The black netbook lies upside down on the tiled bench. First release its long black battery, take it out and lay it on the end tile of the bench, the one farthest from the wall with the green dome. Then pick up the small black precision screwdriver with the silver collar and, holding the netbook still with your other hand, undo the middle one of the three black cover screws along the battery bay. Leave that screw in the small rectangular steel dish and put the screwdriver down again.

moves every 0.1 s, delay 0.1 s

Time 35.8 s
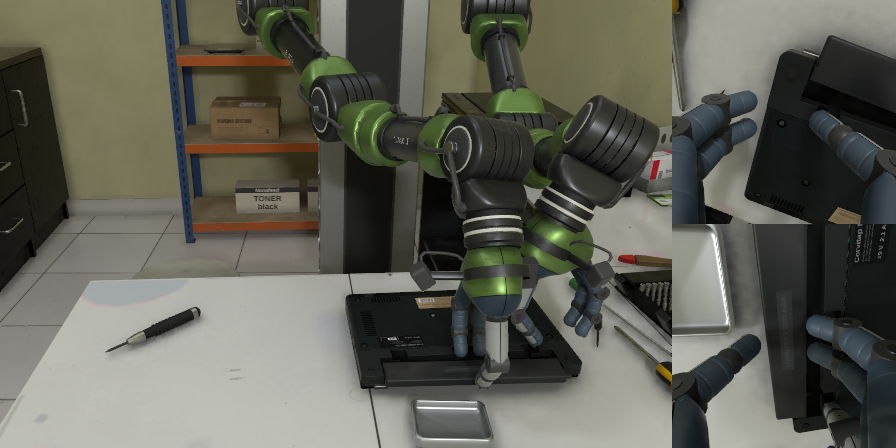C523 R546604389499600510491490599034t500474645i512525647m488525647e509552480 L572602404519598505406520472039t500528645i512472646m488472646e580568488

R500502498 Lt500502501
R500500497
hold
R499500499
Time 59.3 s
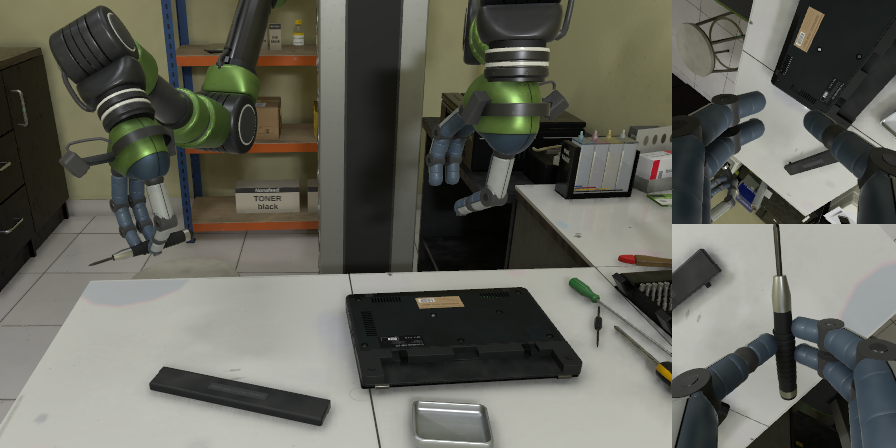C523 R447577416500600500428500569010t500487644i512514646m488514646e455561502 L539556408473587540534548419029t500524645i512478647m488478647e564521482

R501471501e500470498 L501471502e500469499
R501471501e500470498 L501471502e500468499
R501471501e500470498 L501471501e500468499
R501471501e500471498 L501472501e500469499
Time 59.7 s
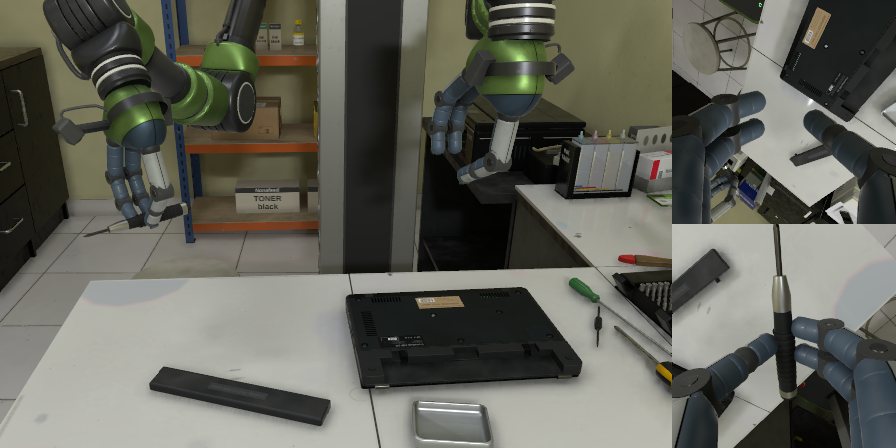C523 R447569416500600500428500569010t500487644i512514646m488514646e455554502 L539548408473587540534548419029t500524645i512478647m488478647e564514482

R501473501e500472498 L501473501e500470499
R501475501e500473499 L501475502e500471499
R501479501e500474500 L501479502e500473500
R501485502e500480500 L501485502e500479500
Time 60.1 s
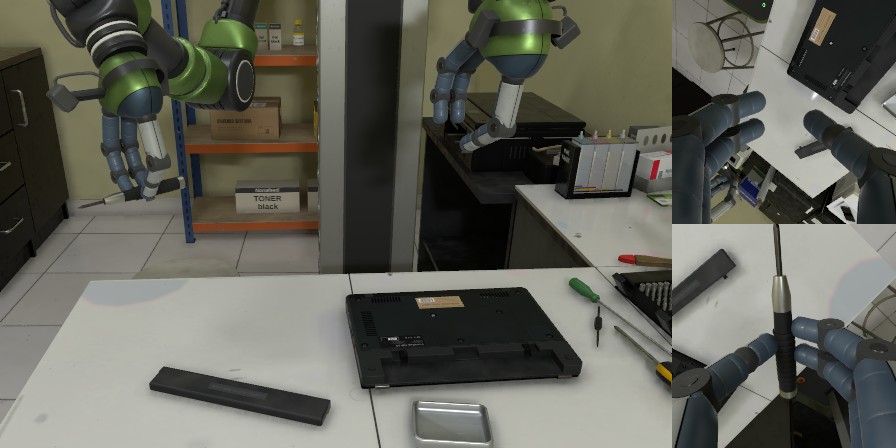C523 R448561416500600500428500569010t500487644i512514646m488514646e455545502 L539539408473587540534548419029t500524645i512478647m488478647e564505482

hold
hold
hold
hold
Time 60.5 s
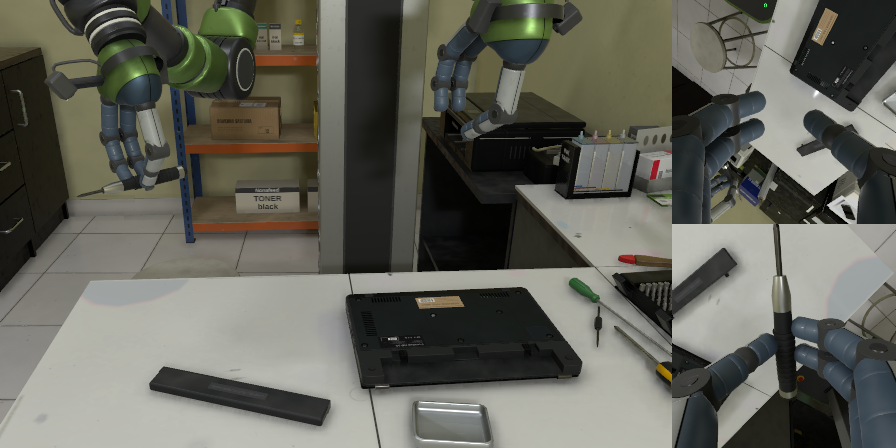C523 R448558416500600500428500569010t500487644i512514646m488514646e456541503 L539537408473587540534548419029t500524645i512478647m488478647e564500482

R500497501500500500500
Rt500511496i500490496m500488495
R501498501
R501499500499499502500
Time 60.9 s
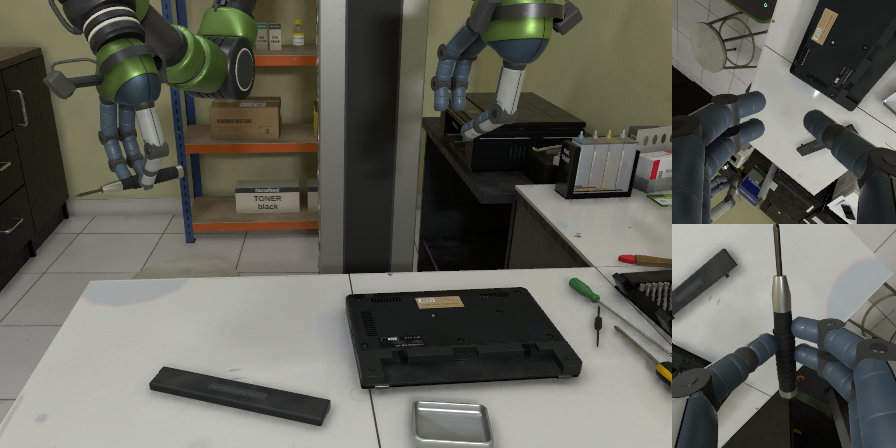C523 R447558416500600500428500569010t500487644i512513646m488514646e455541503 L539537408473587540534548419029t500524645i512478647m488478647e564500482

R501501498498497504500
R501503494495493508500
R502505491492489512500
R503506487489484517500
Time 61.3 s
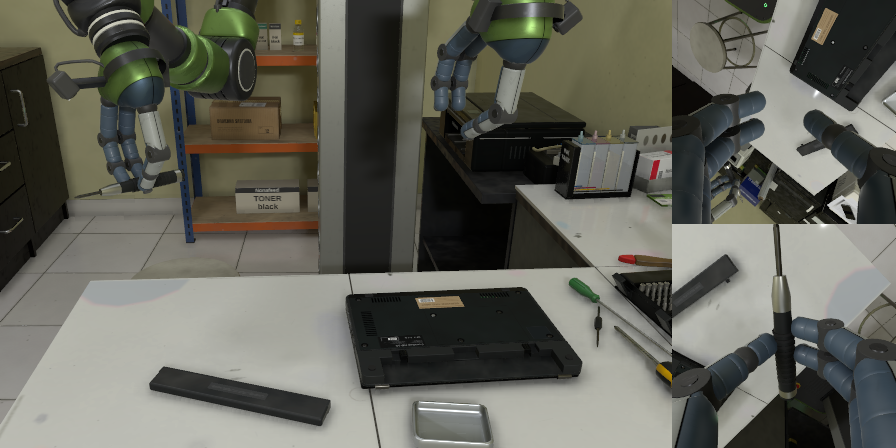C523 R447559414493600495424498565010t500486644i512513646m488514646e457541503 L539537408473587540534548419029t500524645i512478647m488478647e564500482

R503507484487480521500
R505506481486477525500
R506505480485476527500
R508502480485475528500
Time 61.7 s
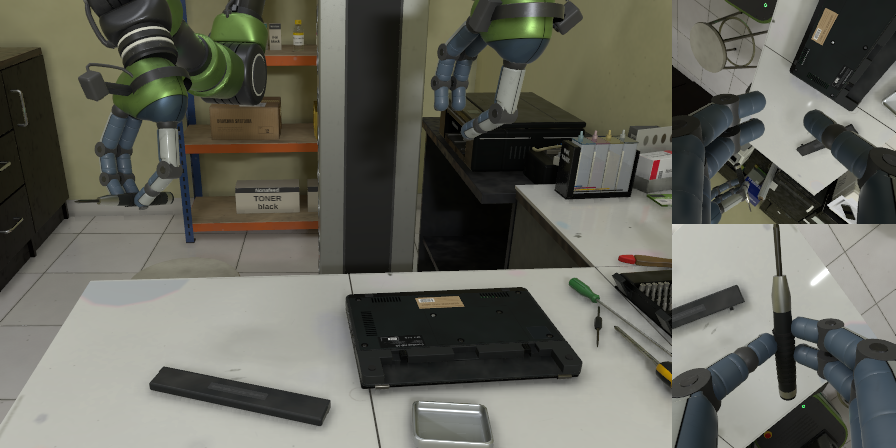C523 R448561408474594479413487548010t500486644i512513646m488514646e461543505 L539537408473587540534548419029t500524645i512478647m488478647e564500482

R510499481486474528500
R512496481487473528500
R515494482488473528500
R518492484488473529500
